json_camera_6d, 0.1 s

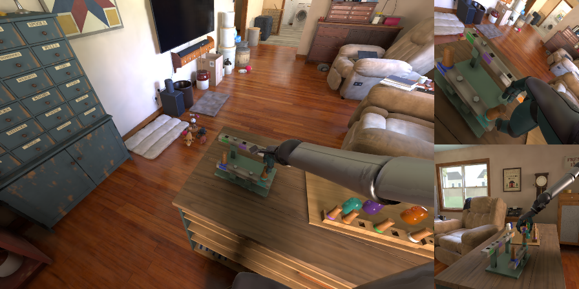R 210 89 709, -3 71 70, 15 -69 70, 40, tips 15 19 124, 24 75 125, 7 74 125, -10 40 65, -22 39 59. Base. Camera 735, 0 -73 -69
{"arm": {"position": [0.210, 0.089, 0.709], "rotation": [-0.988, -0.126, 0.091, 0.154, -0.694, 0.704], "gripper": 0.040, "thumb": [0.015, 0.019, 0.124], "index": [0.024, 0.075, 0.125], "middle": [0.007, 0.074, 0.125], "ring": [-0.010, 0.040, 0.065], "little": [-0.022, 0.039, 0.059]}, "base": [0.000, 0.000, 0.000]}

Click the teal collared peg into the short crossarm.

{"arm": {"position": [0.210, 0.085, 0.705], "rotation": [-0.988, -0.126, 0.090, 0.152, -0.692, 0.706], "gripper": 0.040, "thumb": [0.015, 0.019, 0.124], "index": [0.024, 0.074, 0.125], "middle": [0.007, 0.075, 0.125], "ring": [-0.010, 0.040, 0.066], "little": [-0.021, 0.039, 0.059]}, "base": [0.000, 0.000, 0.000]}
